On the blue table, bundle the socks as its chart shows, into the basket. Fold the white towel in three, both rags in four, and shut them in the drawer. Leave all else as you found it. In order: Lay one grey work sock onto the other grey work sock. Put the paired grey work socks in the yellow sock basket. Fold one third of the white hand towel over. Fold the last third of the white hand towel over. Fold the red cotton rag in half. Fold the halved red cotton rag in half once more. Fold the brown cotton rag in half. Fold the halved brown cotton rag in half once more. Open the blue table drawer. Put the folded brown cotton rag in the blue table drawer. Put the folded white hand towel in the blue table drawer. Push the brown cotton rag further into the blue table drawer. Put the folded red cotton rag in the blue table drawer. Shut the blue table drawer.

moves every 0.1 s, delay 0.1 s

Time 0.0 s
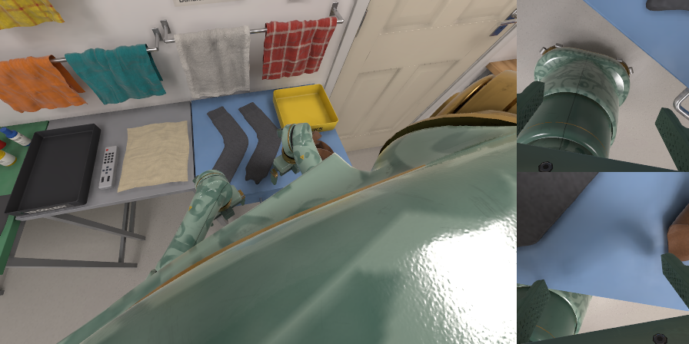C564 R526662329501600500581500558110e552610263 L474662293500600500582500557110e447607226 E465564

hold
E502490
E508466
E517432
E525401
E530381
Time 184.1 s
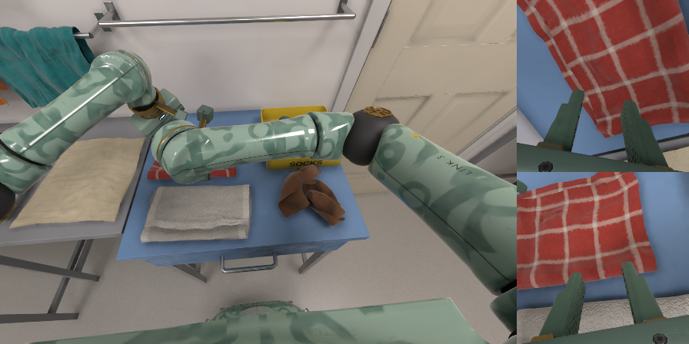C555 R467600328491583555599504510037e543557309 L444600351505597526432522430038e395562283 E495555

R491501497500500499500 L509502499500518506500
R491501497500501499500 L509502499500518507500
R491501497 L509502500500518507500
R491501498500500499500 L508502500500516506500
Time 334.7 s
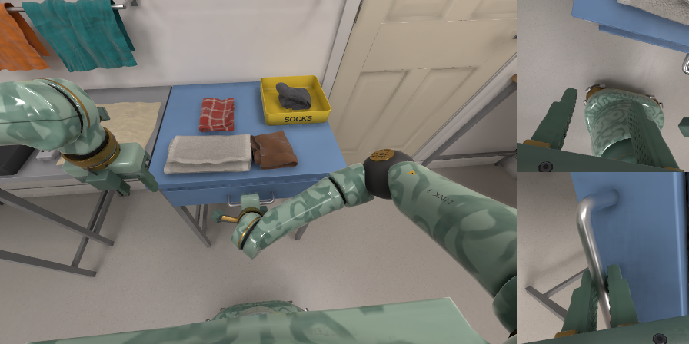C555 R493642321494571570493429570012e560575303 L435594304500600507600500509050e374524265 E495555

R501500485498500500500
R501500485
R501501486497500500500
R501501489
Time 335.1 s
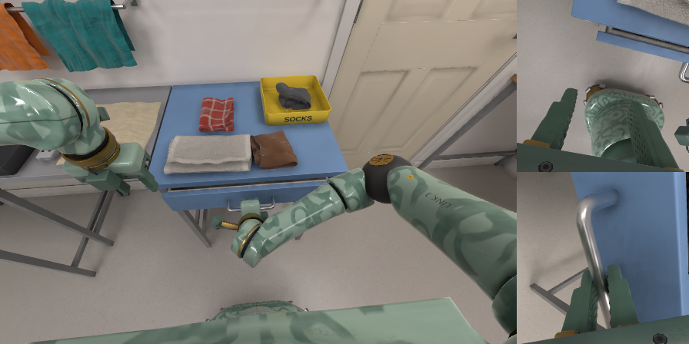C555 R494642317494571570493430571012e561577302 L435594304500600507600500509050e374524265 E495555

R501501490
hold
hold
hold
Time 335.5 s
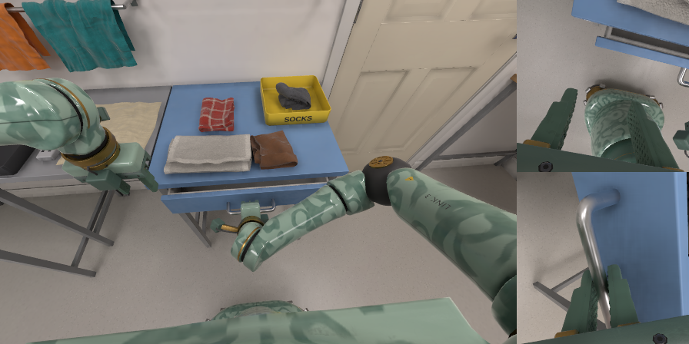C555 R494642315494572569493431572012e561578301 L435594304500600507600500509050e374524265 E495555

hold
R500500496e509513491
Re517528479
Re519536470
Re516535467
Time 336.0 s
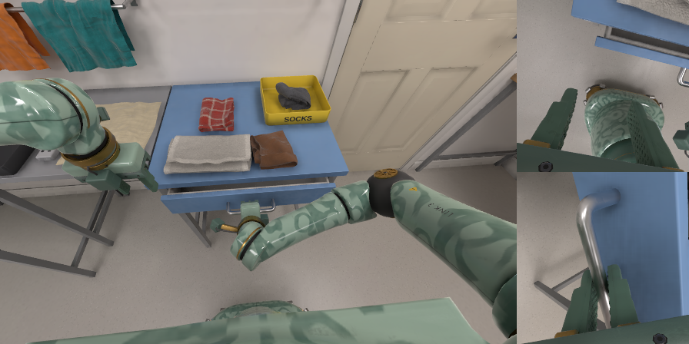C555 R494642315494573568492431572012e565586294 L435594304500600507600500509050e373524265 E495555

Re513533465
R500500497e509531462
Re506528461
Re502526460
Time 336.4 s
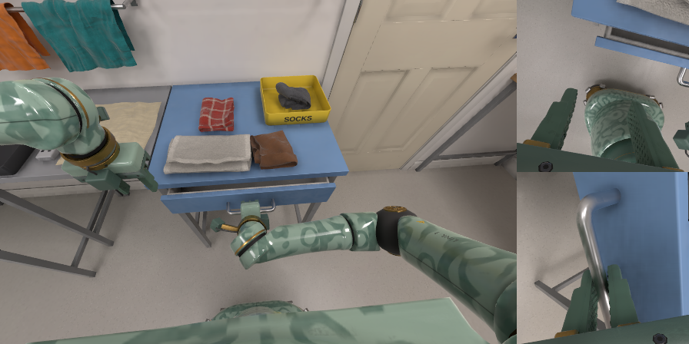C555 R494642315494573568492432573012e569596284 L435594304500600507600500509050e373524265 E495555

Re500523461
R501500494498501501500e499516471
R501500491496501501500e499508484
R501500486493501500500
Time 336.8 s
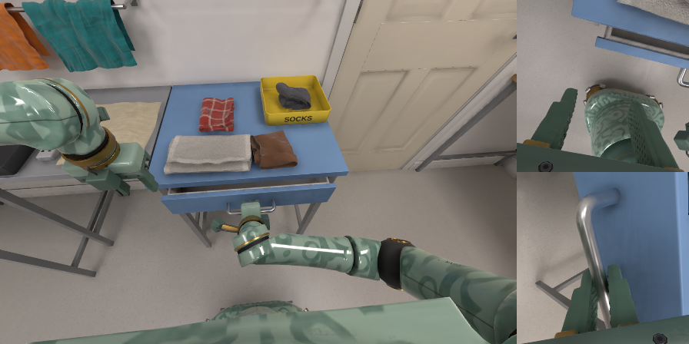C555 R494642314494574567492432573012e569605270 L435594304500600507600500509050e374524265 E495555

R501501483490500500500
R502501479489500500500
R502501478488500500500
R502501477487500500500
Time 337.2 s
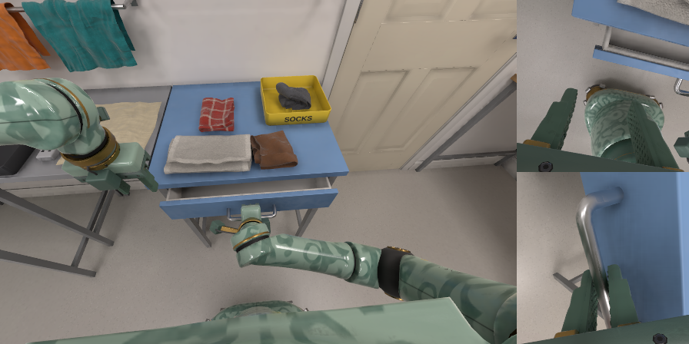C555 R495643307495582556492443582012e568607265 L435594304500600507600500509050e374524265 E495555

R502501477487501500500
R502501475487501500500
R503502475487500500500
R503502474488500500500
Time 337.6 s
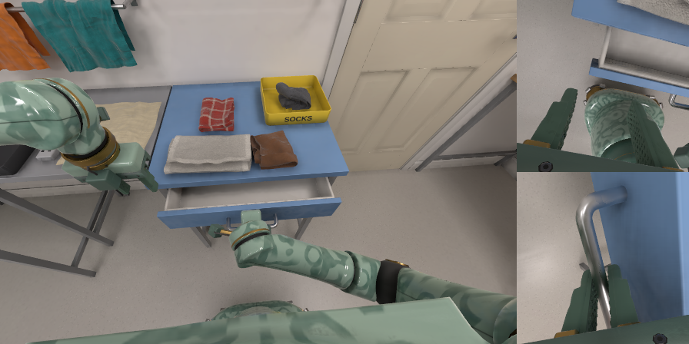C555 R495643300497590544491456589012e566609260 L435594304500600507600500509050e374524265 E495555

R503502474488501500500
R503502473487501500500e494505483
R503502473487501500500
R503503474488501500500
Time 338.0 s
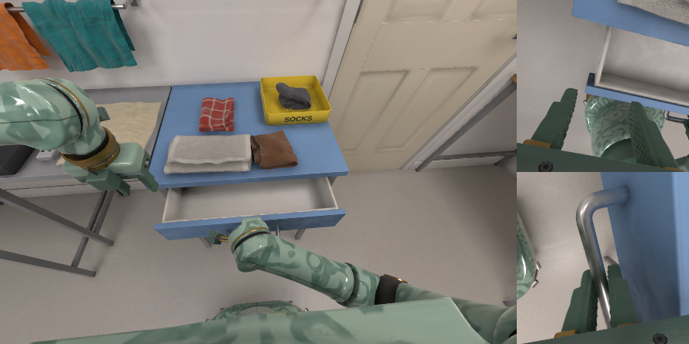C555 R496643290498596529491470595012e564611253 L435594304500600507600500509050e374524266 E495555

R503503474490501500500
R503503474491501500500
R503503475491501500500
R503503476492501500500
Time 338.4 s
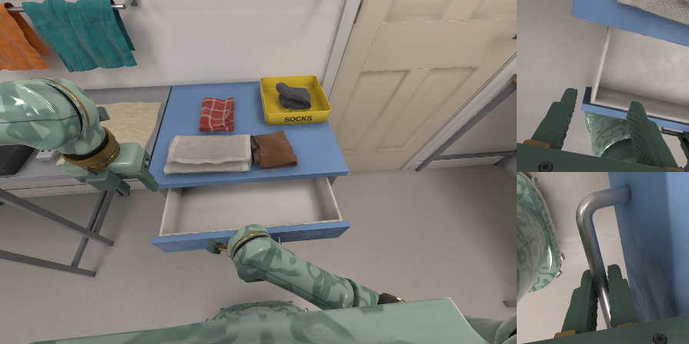C555 R497643281499598518490482598012e561612246 L435594304500600507600500509050e374524266 E495555

R503503477493501500500
R503503481494501500500
R503503485495501500500
hold
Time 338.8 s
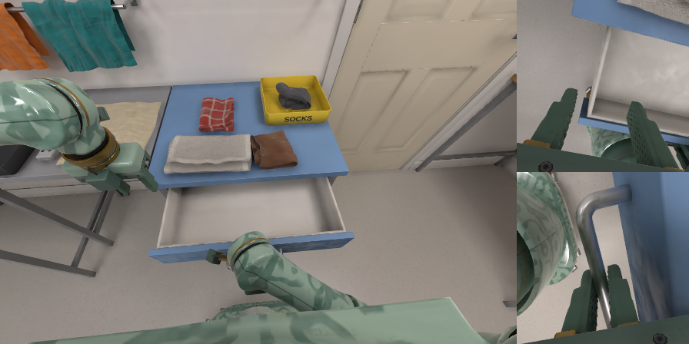C555 R498643273500599511490489599012e559613237 L435594304500600507600500509050e374524266 E495555

hold
hold
R502503496498501500514
hold
hold
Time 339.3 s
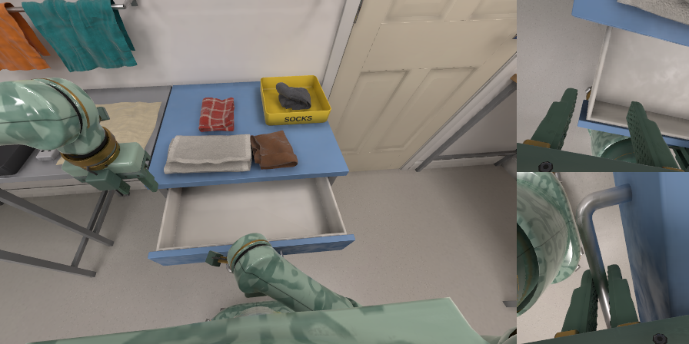C555 R498643272500600510491490599025e559613236 L435594304500600507600500509050e374524266 E495555

hold
hold
hold
hold
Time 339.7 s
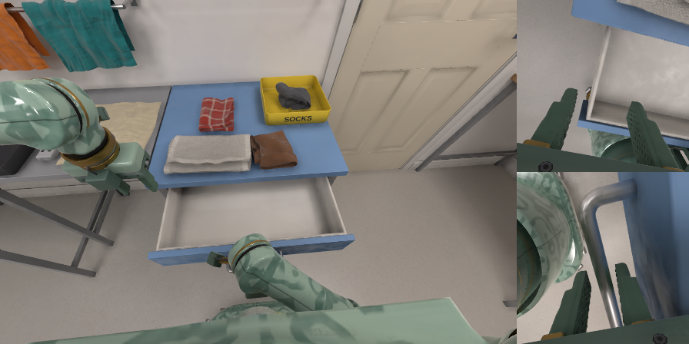C555 R498644272500600509491491599026e559613236 L435594304500600507600500509050e374524266 E495555

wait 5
R500500500499500500500
R500500500497500500500
R500500499496499500500
R500499499495499500500
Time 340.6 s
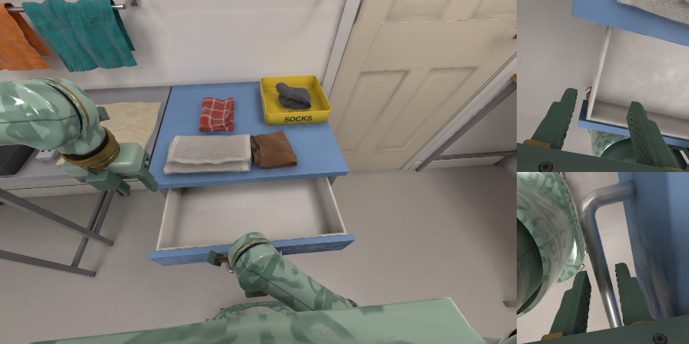C555 R498644272500600507491493599026e558613236 L435594304500600507600500509050e374524266 E495555

R500499499494500499500
R500499499493500499500
R500499499
R500499499498500500500e498500500
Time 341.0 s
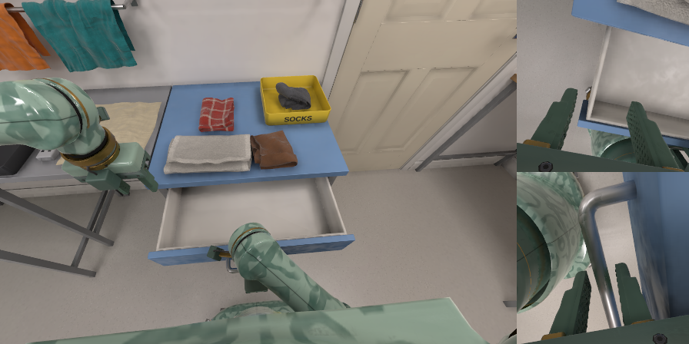C555 R498643272500600498491502600026e552613232 L435594304500600507600500509050e374524266 E495555

Re509501514
Re518501529
Re524500540
R500499500e525496546
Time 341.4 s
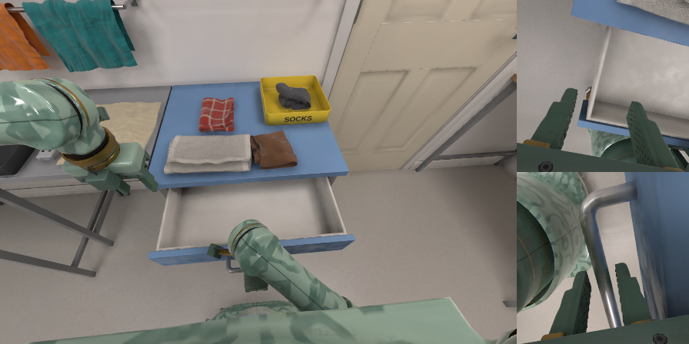C555 R498643271501600497491503600026e555613237 L435594304500600507600500509050e374524266 E495555

Re523492550
Re521487552
R500500499e518484551
Re514480550
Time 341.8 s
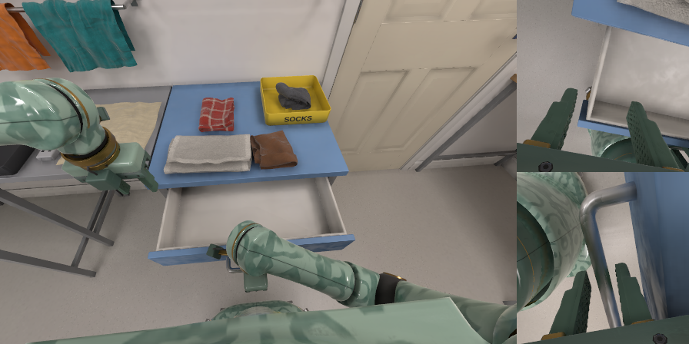C555 R498643272501600497491503600026e564610257 L435594304500600507600500509050e374524266 E495555

Re510477548
R500499499e506473546
Re503471544
Re500469541
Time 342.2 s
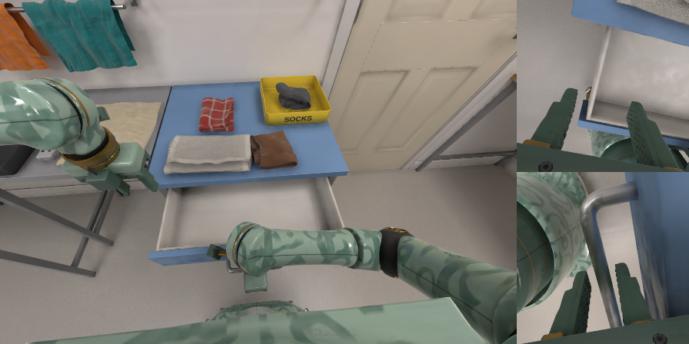C555 R498643271501600497491503600026e568601277 L435594304499600507600500509050e374524266 E495555

R500497499498500500500e498477529
R500494499e498487515
R499491499
R499488499
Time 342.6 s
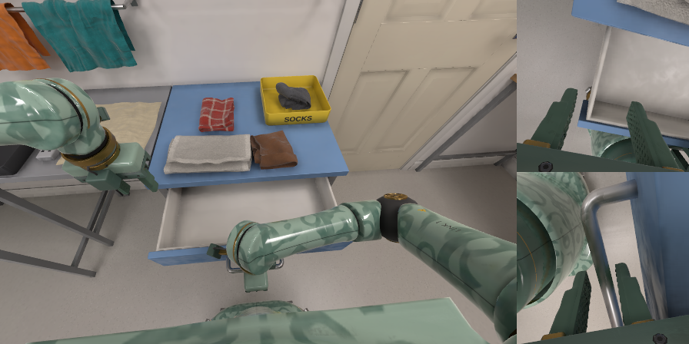C555 R498642271501600496491504600026e568591290 L435594304500600507600500509050e374524266 E495555

R500485499499500500500
R500483499
R500480499499500500500
R500478498
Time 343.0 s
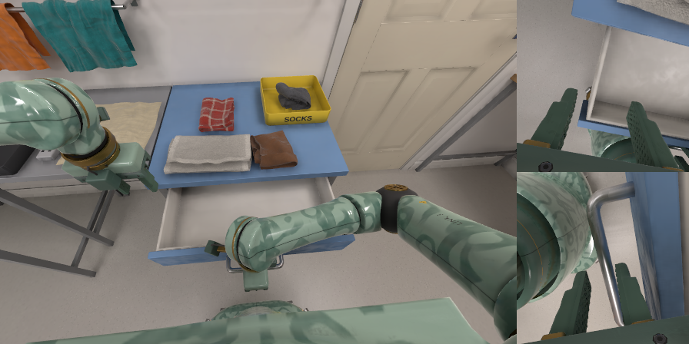C555 R498636271501600495491505599026e567587294 L435594304500600507600500509050e374524266 E495555

R501477498499500500500
R501478499
R500481499499499500500
R500485499e496491507
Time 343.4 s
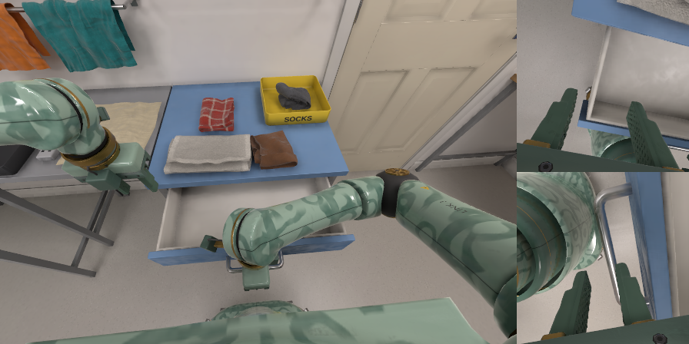C555 R498627271500600494491506599026e565582298 L435594304500600507600500509050e374524266 E495555

R500491499
hold
hold
hold
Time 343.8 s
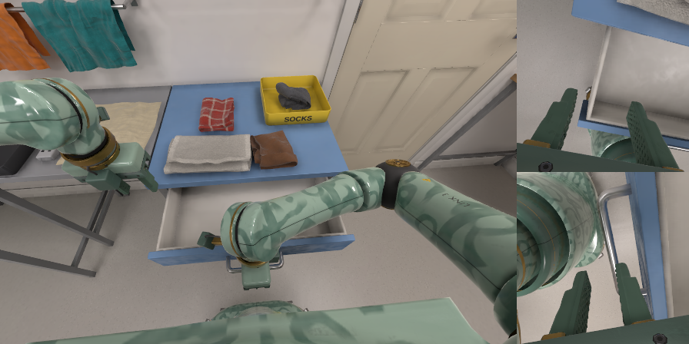C555 R498623271501600493491507599026e564579300 L435594304500600507600500509050e374524266 E495555

R502494504500503500514
R505488510500506499500
R508482517500510499500
R510478522501512499500
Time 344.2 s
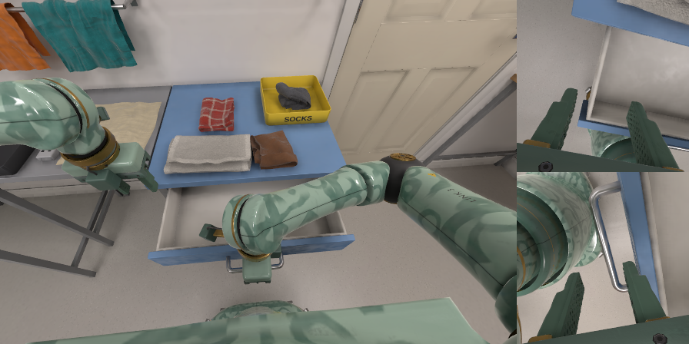C555 R499620273501600493496507600040e565577302 L435594304500600507600500509050e374524266 E495555

R511475525501514499500
R511476527501515499510e516477509
R510479528501515499500
R510483528501515500500
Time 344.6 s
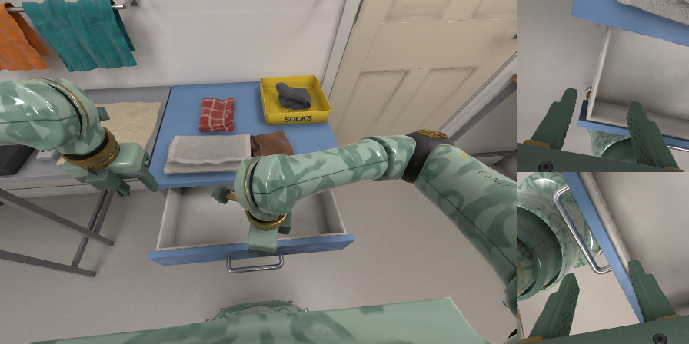C555 R504610284501600494517506598050e571566306 L435594304500600507600500509050e374524266 E495555

R509485529502516500500
R509487529502516500500
R508487529502516500500
R508488529502515500500e511489500
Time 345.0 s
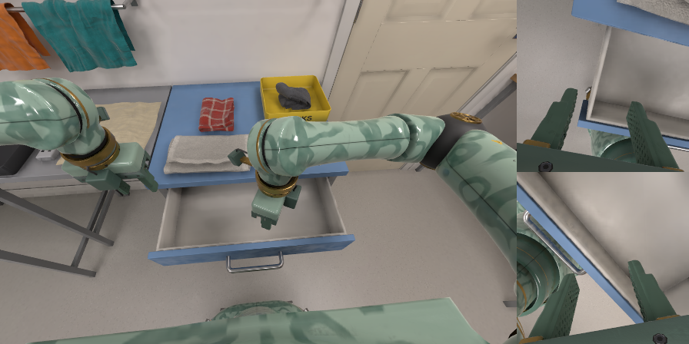C555 R508604297499600497539503592050e578559308 L435594304500600507600500509050e374524266 E495555

R508488529502515500500e509490500
R508489530502516500500e508490500
R507491531503516500500
R507492531503515500500
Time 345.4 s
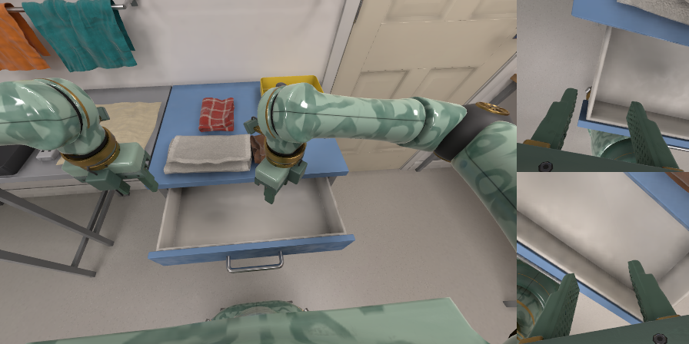C555 R511599309499600499559501581050e582554308 L435594304500600507600500509050e374524266 E495555

R507494531502515500500
R507496532502516500500
R508498533502516500500
R508499534502515501500e501502499
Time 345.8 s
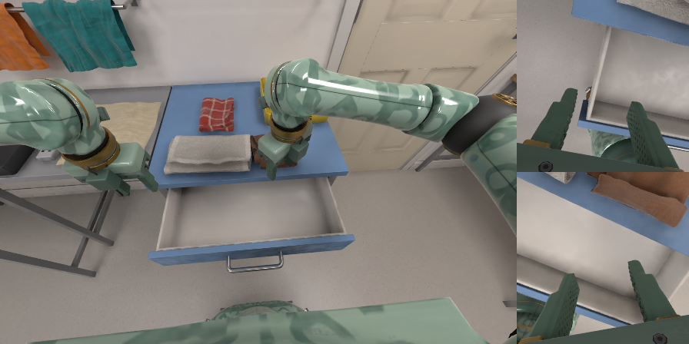C555 R514598323500600502576499565050e584550308 L435594304500600507600500509050e374524266 E495555

R507502535502515501500
R507505536502515501500
R506508537502515501500
R506509538502515502500
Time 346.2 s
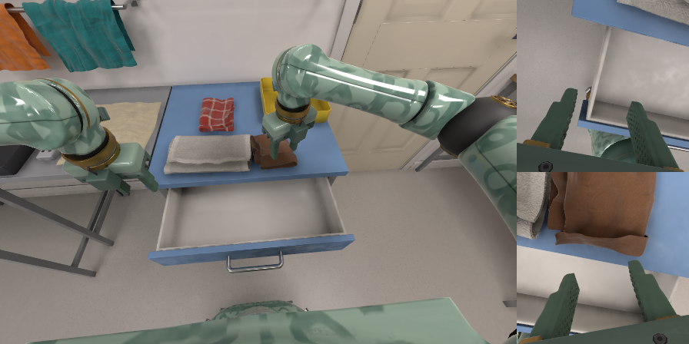C555 R517600340499600505590499545050e583552309 L435594304500600507600500509050e374524266 E495555

R506510537503515502500
R506510534503513501500
R505510527502511501500
R503508520501508501500
